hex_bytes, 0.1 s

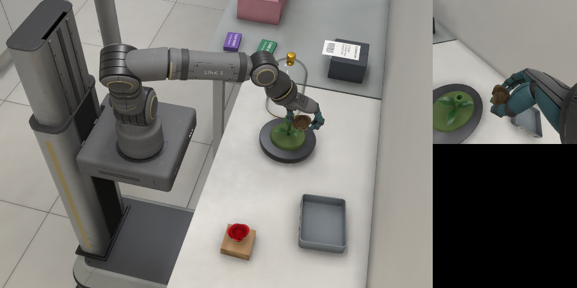R 221 880 850, 4 99 16, 97 0 -26, 42, tips 13 13 105, 18 67 105, 3 67 105. Base. Camera 1890, 0 75 66, 100 -1 0

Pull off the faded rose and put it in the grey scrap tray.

6F58818157F18A184FA98800800800800800800800800800800800800
